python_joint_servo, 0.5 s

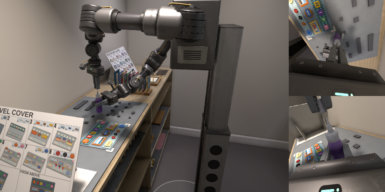R joints 33 25 -81 82 18 3 -137, 551 3 968, 61 78 -14, 79 -62 0, 32. L joints 94 -6 -112 73 -69 10 42, 538 -11 1069, 0 0 -100, 79 -62 0, 8. Torso joints 931. Base. Camera 104 1049 1467, 14 -91 -38, -99 -15 0
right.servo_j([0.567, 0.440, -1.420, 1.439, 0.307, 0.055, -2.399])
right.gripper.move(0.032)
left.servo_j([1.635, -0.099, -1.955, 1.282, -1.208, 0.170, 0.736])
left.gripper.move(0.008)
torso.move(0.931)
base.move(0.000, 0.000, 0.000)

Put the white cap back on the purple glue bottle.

right.servo_j([0.567, 0.440, -1.420, 1.440, 0.307, 0.054, -2.399])
right.gripper.move(0.000)
left.servo_j([1.629, -0.104, -1.958, 1.275, -1.206, 0.167, 0.735])
left.gripper.move(0.000)
